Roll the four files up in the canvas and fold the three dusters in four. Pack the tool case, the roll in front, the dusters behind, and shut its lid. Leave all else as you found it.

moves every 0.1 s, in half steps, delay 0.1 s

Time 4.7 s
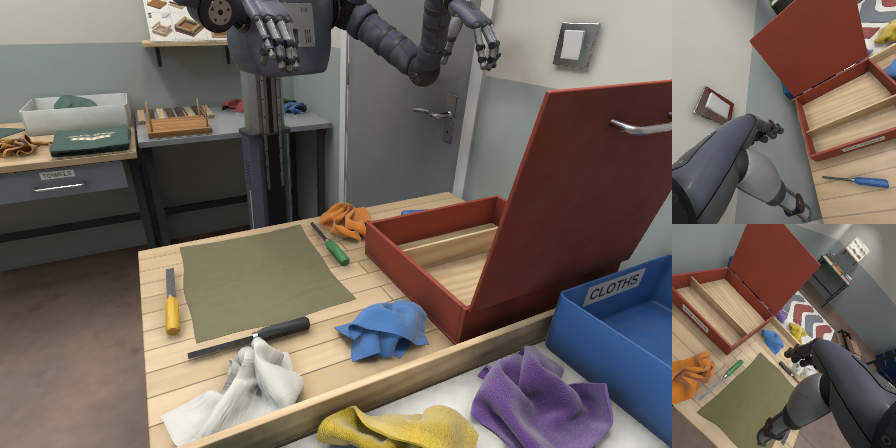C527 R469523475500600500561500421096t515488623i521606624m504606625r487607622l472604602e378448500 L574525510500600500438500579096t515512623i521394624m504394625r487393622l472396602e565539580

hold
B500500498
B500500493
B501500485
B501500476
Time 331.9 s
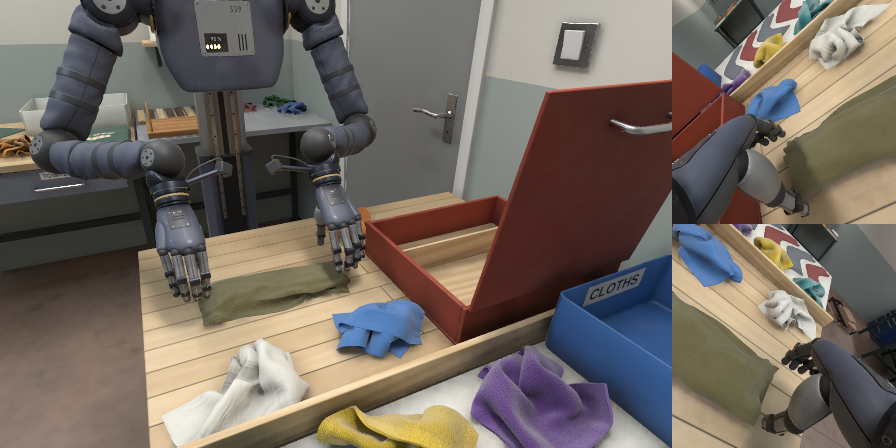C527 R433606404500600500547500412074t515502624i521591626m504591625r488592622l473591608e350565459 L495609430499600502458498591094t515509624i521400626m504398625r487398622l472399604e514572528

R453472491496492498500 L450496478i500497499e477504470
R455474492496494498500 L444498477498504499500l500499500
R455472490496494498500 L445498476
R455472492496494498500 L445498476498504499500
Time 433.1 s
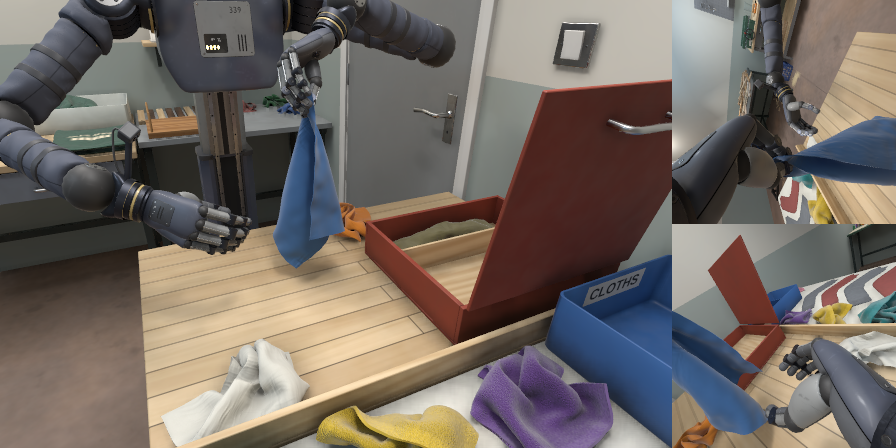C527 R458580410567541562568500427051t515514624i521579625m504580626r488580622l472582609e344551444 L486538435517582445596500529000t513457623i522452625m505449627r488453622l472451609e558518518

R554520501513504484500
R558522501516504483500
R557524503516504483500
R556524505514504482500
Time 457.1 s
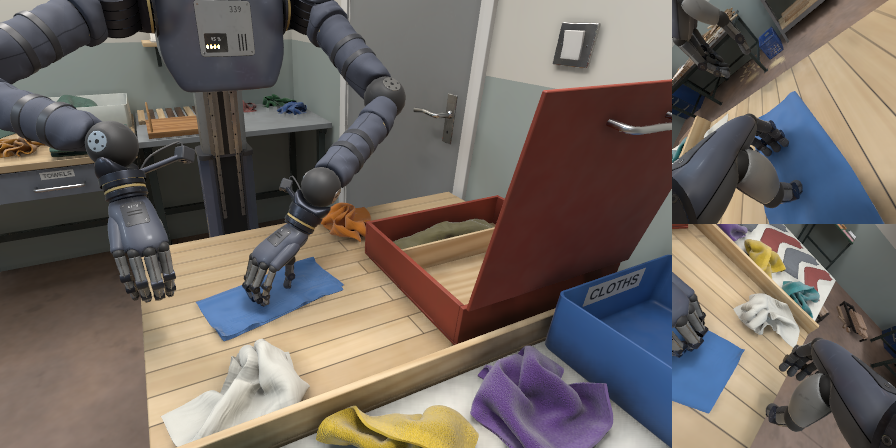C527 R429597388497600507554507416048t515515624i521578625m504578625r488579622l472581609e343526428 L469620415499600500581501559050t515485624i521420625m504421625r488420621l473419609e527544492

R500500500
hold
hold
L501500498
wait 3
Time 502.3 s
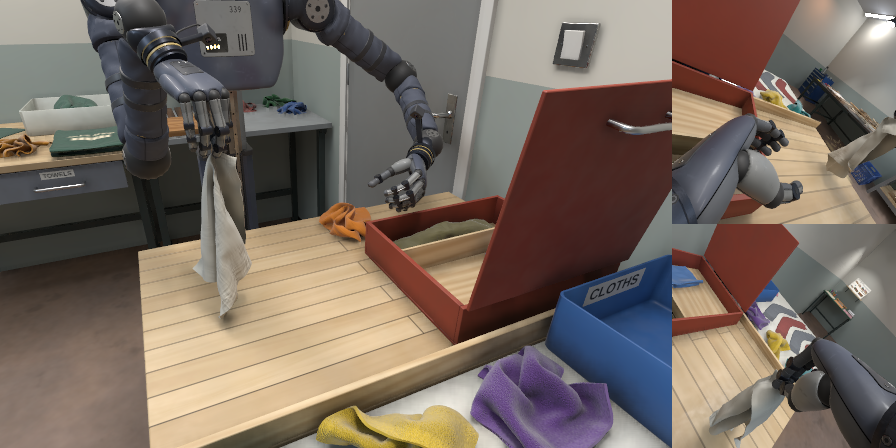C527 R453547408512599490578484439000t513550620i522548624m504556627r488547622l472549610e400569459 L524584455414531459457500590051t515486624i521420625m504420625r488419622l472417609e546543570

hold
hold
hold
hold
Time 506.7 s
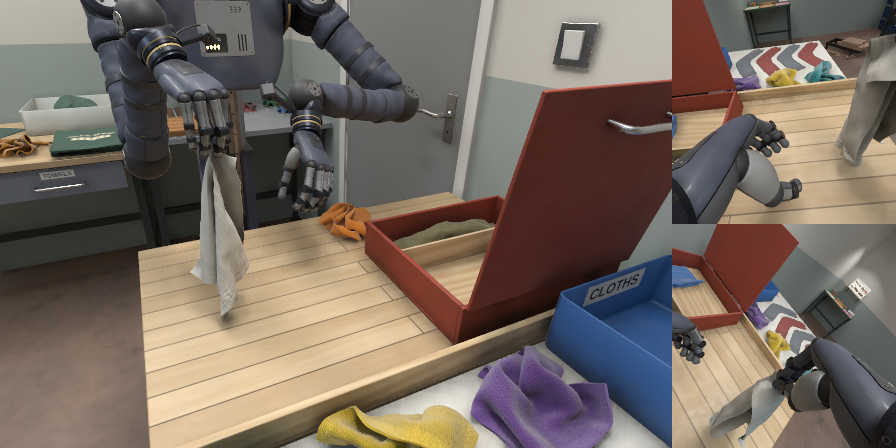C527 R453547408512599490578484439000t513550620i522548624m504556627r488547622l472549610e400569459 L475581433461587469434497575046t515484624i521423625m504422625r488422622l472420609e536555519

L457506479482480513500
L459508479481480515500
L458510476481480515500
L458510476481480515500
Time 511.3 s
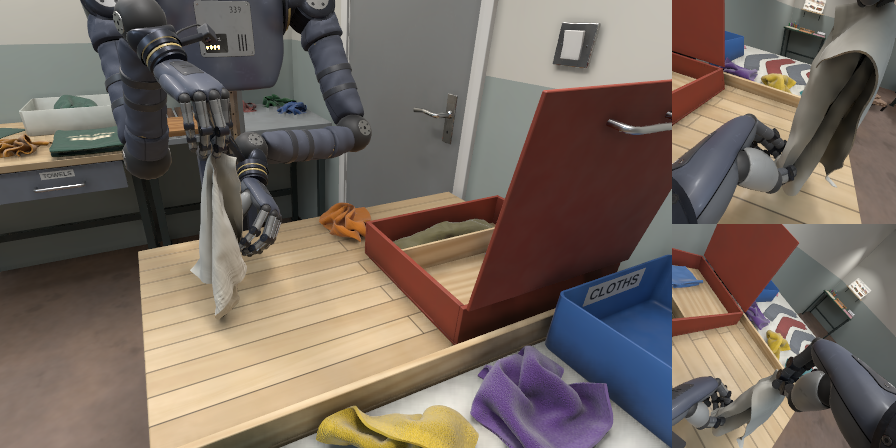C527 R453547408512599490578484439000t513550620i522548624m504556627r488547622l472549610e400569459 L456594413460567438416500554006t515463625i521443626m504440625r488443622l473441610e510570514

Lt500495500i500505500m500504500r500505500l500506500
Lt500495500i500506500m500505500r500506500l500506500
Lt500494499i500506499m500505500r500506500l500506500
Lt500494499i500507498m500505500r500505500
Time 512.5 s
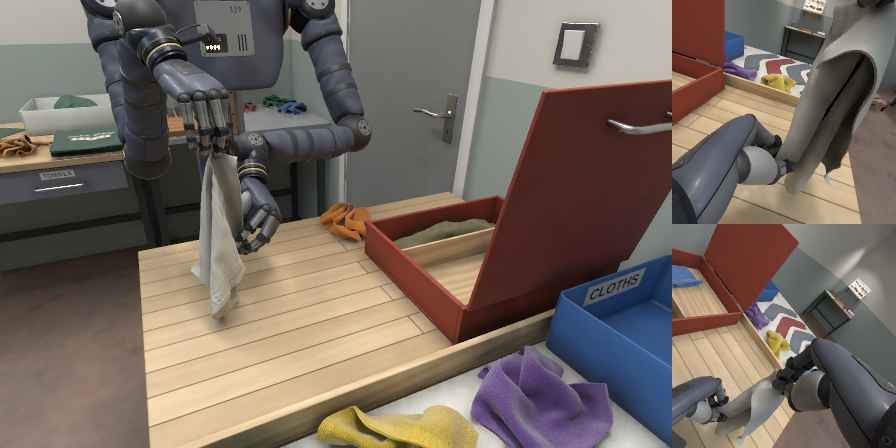C527 R453547408512599490578484439000t513550620i522548624m504556627r488547622l472549610e400569459 L456594413460567438416500554000t514457625i522449626m503450625r488453622l473451610e510570514

Lt505462480i497523489
hold
hold
hold
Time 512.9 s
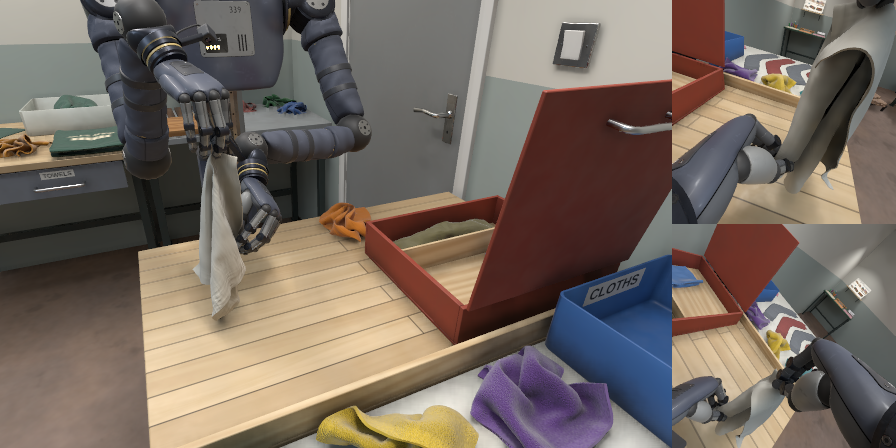C527 R453547408512599490578484439000t513550620i522548624m504556627r488547622l472549610e400569459 L456594413460567438416500554000t514457625i521448626m504450625r488453622l473451610e510570514

hold
hold
hold
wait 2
L515496506501502498500
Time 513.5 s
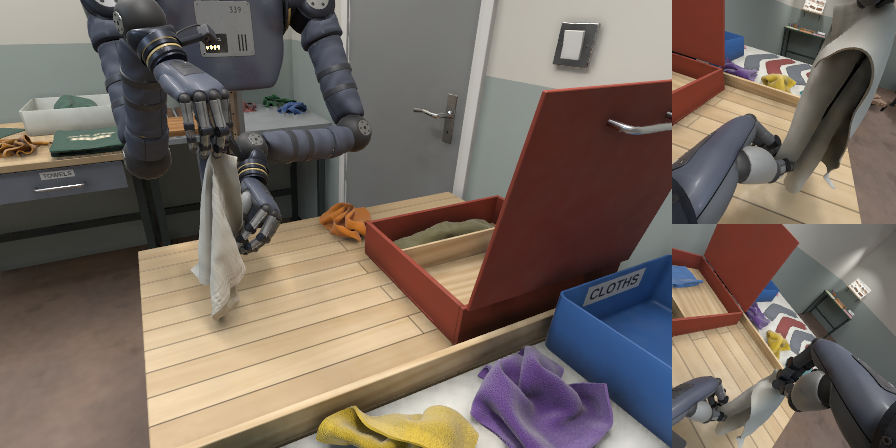C527 R453547408512599490578484439000t513550620i522548624m504556627r488547622l472549610e400569459 L456594413459567438416500554000t514457625i521448626m504449625r488453622l473451610e510570514

L529492513503506495500
L539488516504508493500
L541486517504510493500e551478511
L544482519504512493500e557472512
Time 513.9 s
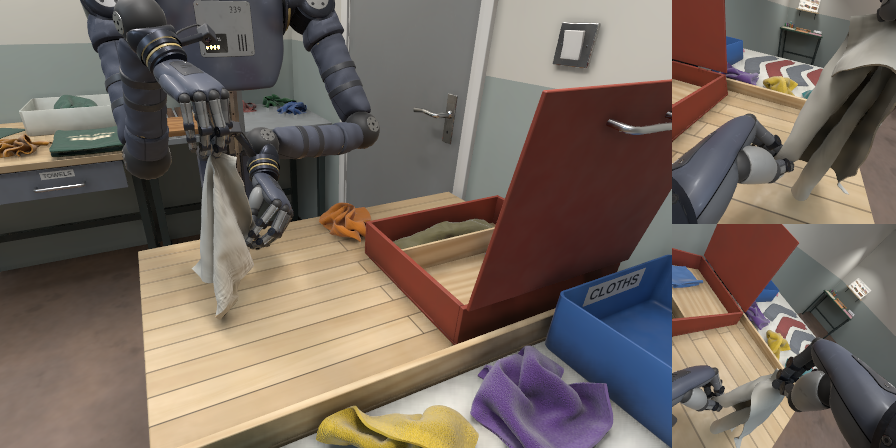C527 R453547408513599490578484439000t513550620i522548624m504556627r488547622l472549610e400569459 L464592417459571442420503560000t514457625i521448626m504449625r488453622l473451610e518567516

L546476520505512491500e558472515
L548472521507512490500e556470514
L550466522507512490500e558464515
L550460522506514489500e558458515
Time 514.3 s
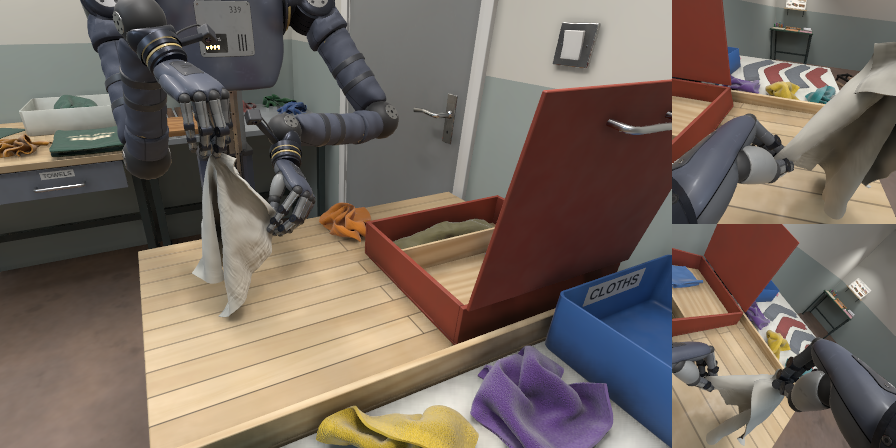C527 R453547408513599490578484439000t513550620i522548624m504556627r488547622l472549610e400569459 L475585422460576449426505567000t514456625i521448626m504449625r488453622l473451610e531560519

L548456521506514489500e558454515
L547452518506514489500
L543448516506516489500
L539444516508516489500
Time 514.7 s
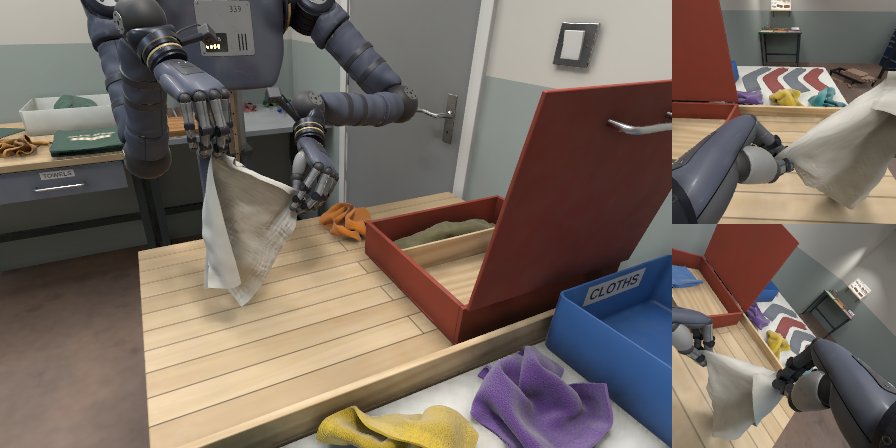C527 R453547408512599490578484439000t513550620i522548624m504556627r488547622l472549610e400569459 L484575426461581457434508575000t514456625i521448626m504449625r488453622l473451610e542550522

L535442516508514489500
L531440514506514489500
L527438512506514489500e537444499
L523436508506514489500
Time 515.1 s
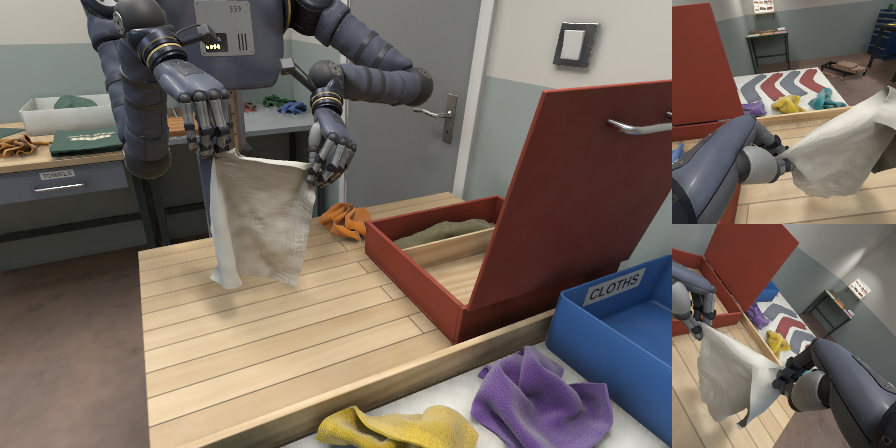C527 R453547408512599490578484439000t512551620i522548624m504556627r488547622l472549610e400569459 L490564429463586464442509581000t514456625i521448626m504449625r488453622l473451610e550539523

L518438505507514490500
L513442505507514490500
L509442505505512491500
L508446502505510491500
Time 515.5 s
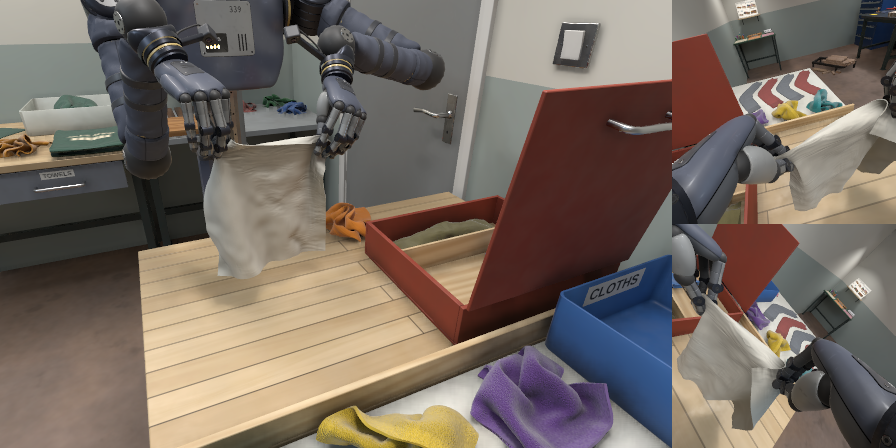C527 R454547408513599490578484439000t513551620i522548624m504556627r488547622l472549610e400569459 L493551430466590472451509587000t514456625i521448626m504449625r488453622l473451610e554530520

L504450500505510491500
L503456499504508493500
L501462498503506495500
L501478498e503480490
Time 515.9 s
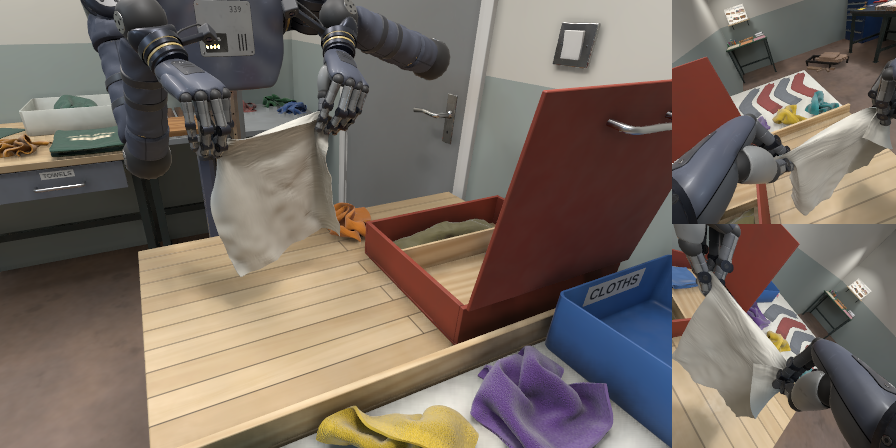C527 R454547408513599490578484439000t513551620i522548624m504556627r488547622l472549610e400569459 L493542431470592476457509590000t514456625i521447626m504449625r488453622l473451610e555524516

L502492501500502500500
hold
L500500500
Rr500502500l500501500
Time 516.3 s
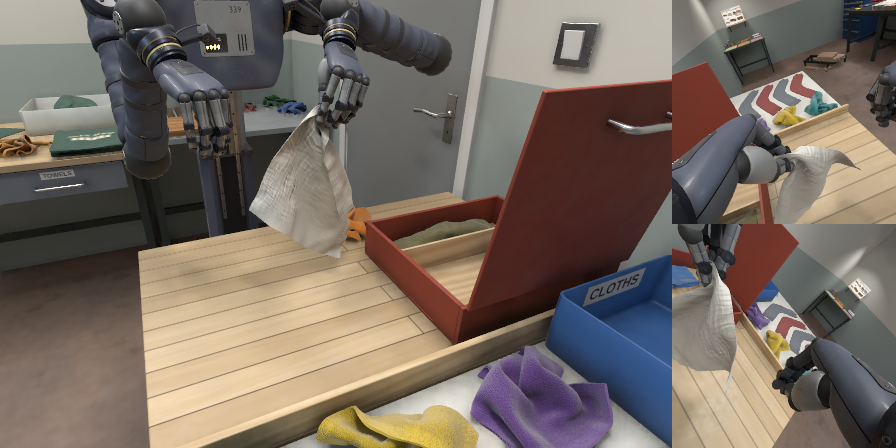C527 R453547408512599490578484439000t513551620i522547624m504555626r488547622l472549610e400569459 L494541431469592477457509590000t514456625i521448626m504449625r488453622l473451610e556522516

Rr500504500l500504500
hold
Rt506520488i498487493
Rt504512493i499491496m500491495
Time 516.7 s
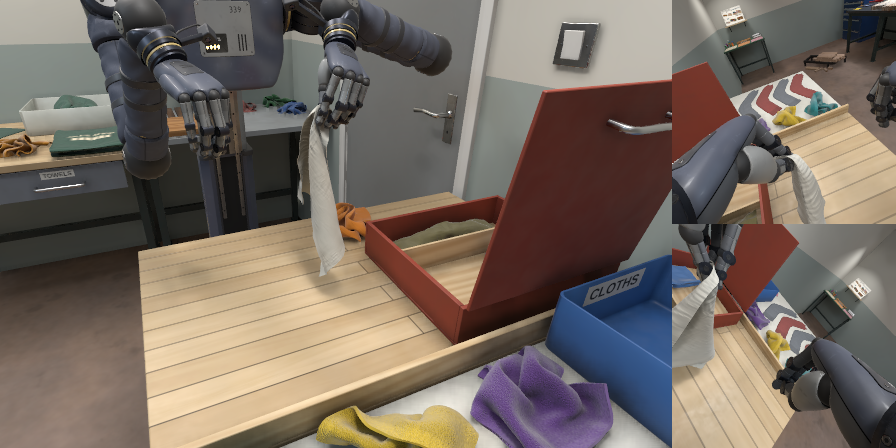C527 R453547408512599490578484439000t512551620i521547624m504555626r488551622l472553610e400569459 L494541431469592477457509590000t514456625i521448626m504449625r488453622l473451610e556523516

Rt503505497i500496499m500493497
Rt502497500i501500501m500496498
Rt501491502i499504502m500498499
Ri500503501
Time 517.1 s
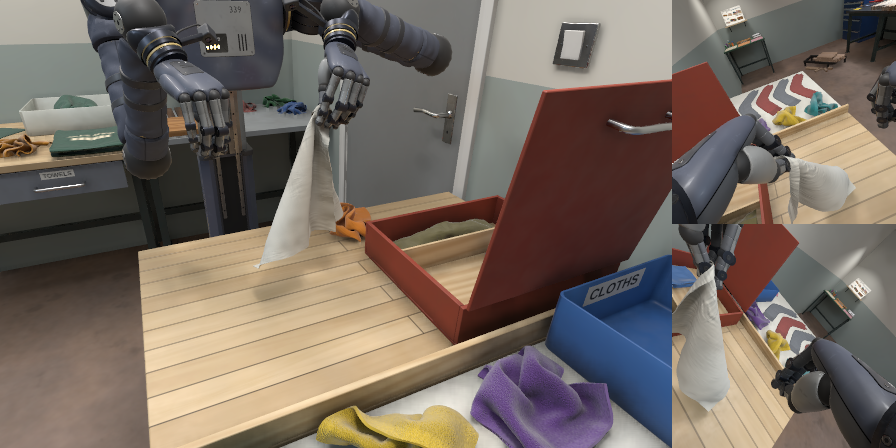C527 R453547408512599490578484439000t512547620i522549625m504553626r488551622l472553610e400569459 L494541431469592477457509590000t514456625i521448626m504449625r488453622l473451610e556523516

Rt501494502i500502501
hold
hold
Rm500499500
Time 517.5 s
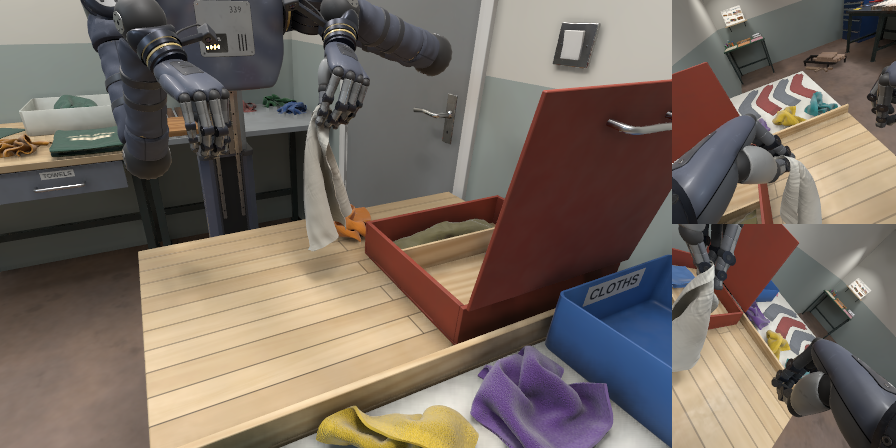C527 R453547408512599490578484439000t513543621i523551626m503553625r488551622l472553610e400569459 L494541431469592477457509590000t514456625i521448626m504449625r488453622l473451610e556523516

hold
Rt502508497i499494498m501496499
Rt503521490i499487494m501493496
Rt504526486i498484492m501491495
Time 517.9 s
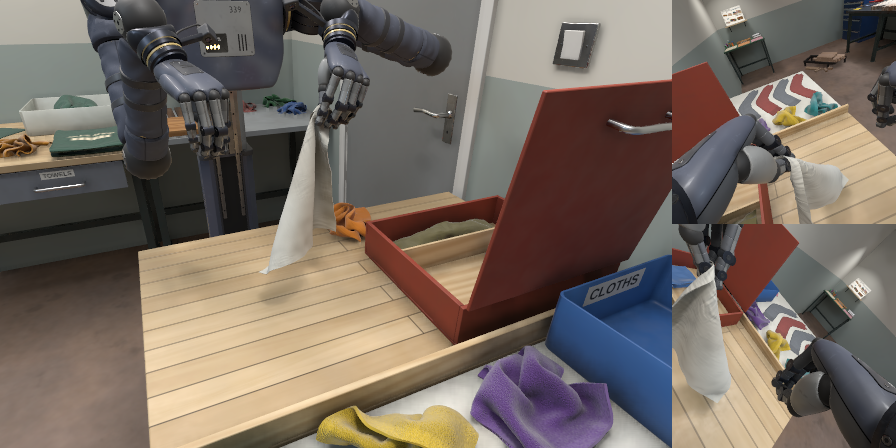C527 R453547408512599490578484439000t513548620i525545624m504552625r488551622l472553610e400569459 L494541431469592477457509590000t514456625i521448626m504449625r488453622l473451610e556523516

Rt503516492i497492496m500494497
Rt501504498i499501501m501496498
Rt502496501i504504502m501497499
Rt500492502i502506502m501498499
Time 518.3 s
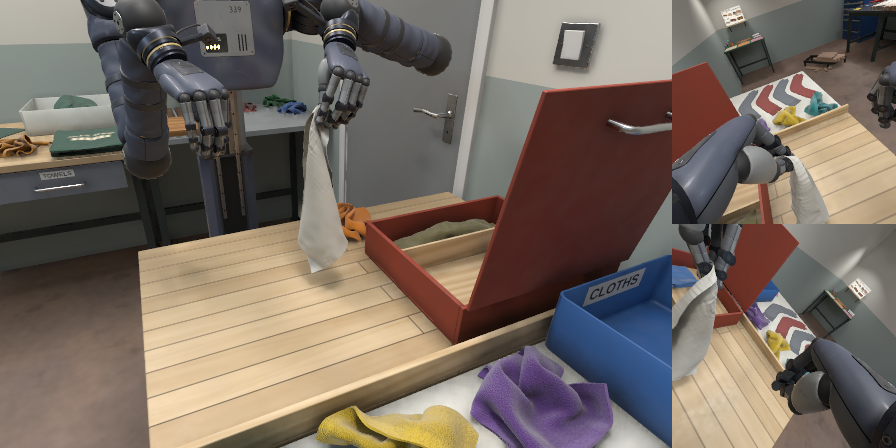C527 R453547408512599490578484439000t512548619i523546624m504553626r488551622l472553610e400569459 L494541431469592477457509590000t514456625i521448626m504449625r488453622l473451610e556523516

hold
hold
Ri502505502
hold
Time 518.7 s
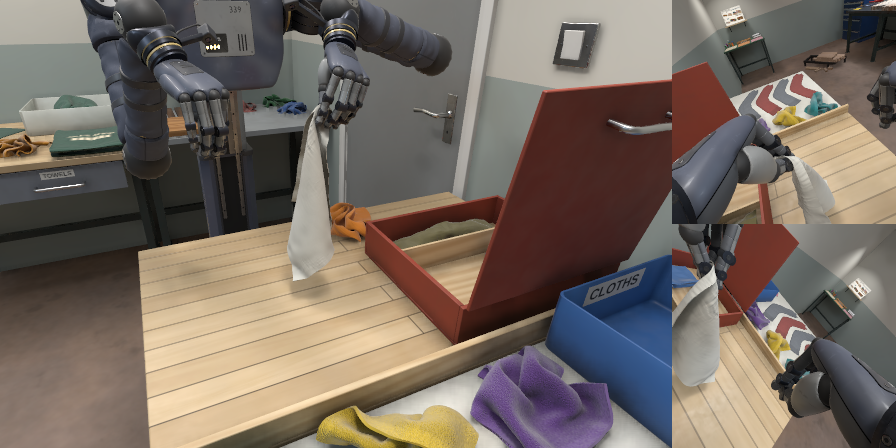C527 R453547408512599490578484439000t512546619i523546624m504553625r488551622l472553610e400569459 L494541431469592477457509590000t514456625i521448626m504449625r488453622l473451610e556523516

Rt500495501
Ri501503501m500499500
Rm500499500
Rt500507498i499496499m500497499
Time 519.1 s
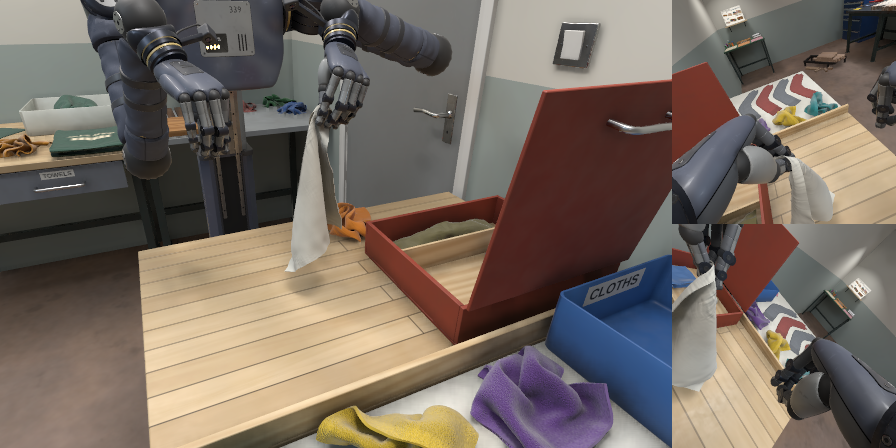C527 R453547408512599490578484439000t512542620i524551626m504552625r488551622l472553610e400569459 L494541431469592477457509590000t514456625i521448626m504449625r488453622l473451610e556523516

Rt501520491i498488495m500493497
Rt503529485i497483492m501490495
Rt502522489i497489495m501492496
Rt501511495i499497499m501493497
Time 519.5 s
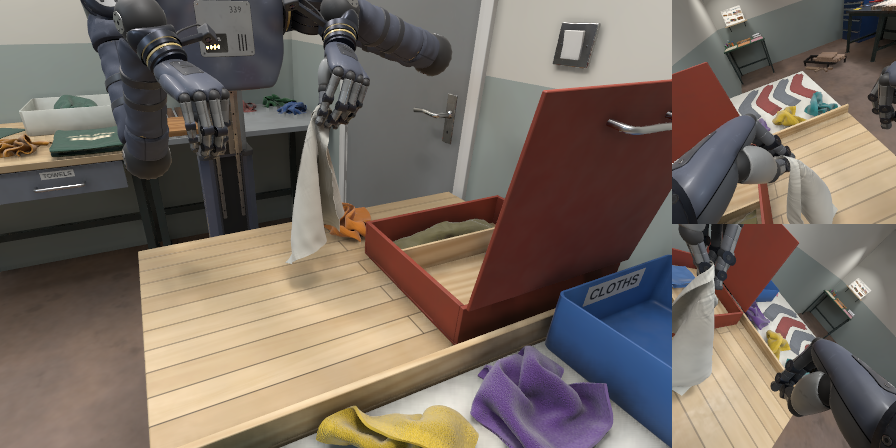C527 R453547408512599490578484439000t510549618i520543623m504554626r488551622l472553610e400569459 L494541431469592477457509590000t514456625i521448626m504449625r488453622l473451610e556523516

Rt501503498i502501501m501494497
Rt499494501i500507502m501496498
Rt499493502i499506502
Rt499494502m500497499
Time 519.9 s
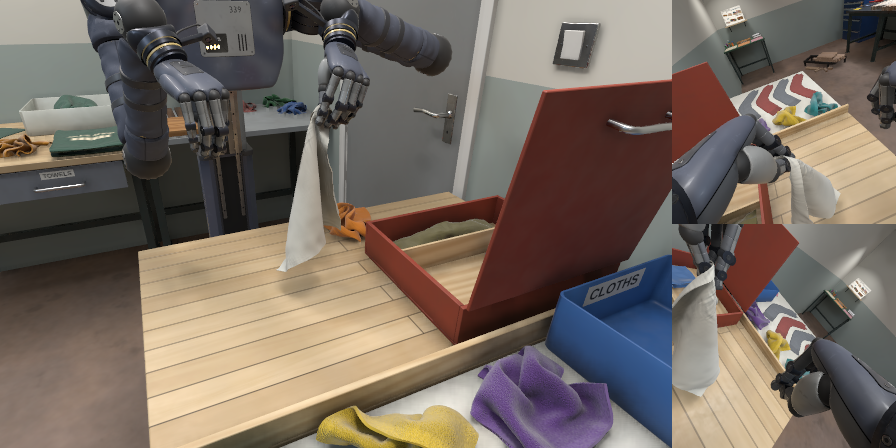C527 R453547408512599490578484439000t511546619i522545624m504553626r488551622l472553610e400569459 L494541431469592477457509590000t514456625i521448626m504449625r488453622l473451610e556523516

Ri501505502
Rt499496501
hold
hold
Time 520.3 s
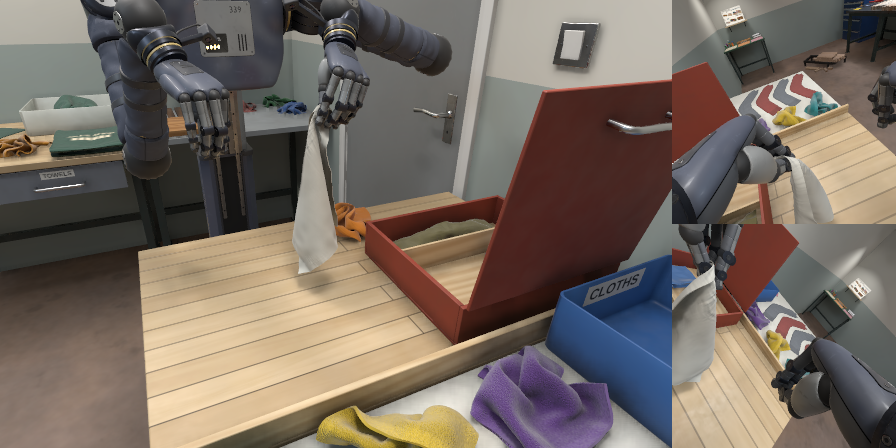C527 R453547408512599490578484439000t511544620i523550626m504552626r488551622l472553610e400569459 L494541431469592477457509590000t514456625i521448626m504449625r488453622l473451610e556523516

hold
Ri499499500
hold
hold
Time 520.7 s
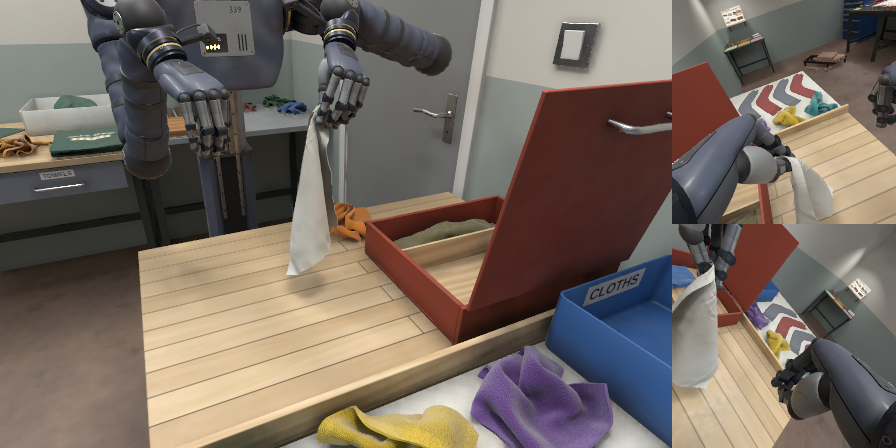C527 R453547408512599490578484439000t511543620i523549625m504552626r488551622l472553610e400569459 L494541431469592477457509590000t514456625i521448626m504449625r488453622l473451610e556523516

Ri499499500
Rt499499501
Rt499493502i499501500
hold
